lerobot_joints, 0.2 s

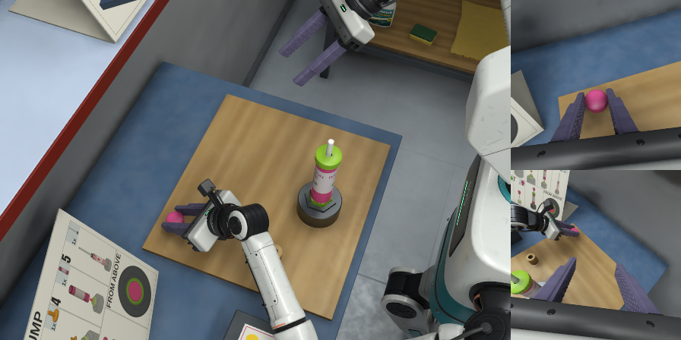R joints 133 60 -108 108 -70 58 9, 531 -181 323, 54 45 -71, 64 -77 0, 71. L joints 51 19 -48 85 -158 68 36, 691 101 47, 73 -13 -67, -18 -98 0, 38. Torso joints 294. Base. Camera 302 650 1239, 19 -52 -84, -93 -36 1
{"right_j1.pos": 133.2, "right_j2.pos": 59.8, "right_j3.pos": -108.0, "right_j4.pos": 107.7, "right_j5.pos": -70.2, "right_j6.pos": 57.8, "right_j7.pos": 8.7, "right_grip.pos": 55, "left_j1.pos": 50.7, "left_j2.pos": 19.4, "left_j3.pos": -48.3, "left_j4.pos": 85.5, "left_j5.pos": -158.3, "left_j6.pos": 68.3, "left_j7.pos": 36.1, "left_grip.pos": 30, "t1.pos": 294.4, "forward.pos": 0.0, "left.pos": 0.0, "turn_left.pos": 0.0}

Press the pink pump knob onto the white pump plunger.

{"right_j1.pos": 133.2, "right_j2.pos": 59.8, "right_j3.pos": -108.0, "right_j4.pos": 107.7, "right_j5.pos": -70.2, "right_j6.pos": 57.8, "right_j7.pos": 8.7, "right_grip.pos": 55, "left_j1.pos": 53.5, "left_j2.pos": 20.9, "left_j3.pos": -47.1, "left_j4.pos": 87.6, "left_j5.pos": -152.9, "left_j6.pos": 70.3, "left_j7.pos": 32.0, "left_grip.pos": 22, "t1.pos": 294.5, "forward.pos": -0.1, "left.pos": 0.0, "turn_left.pos": 0.0}
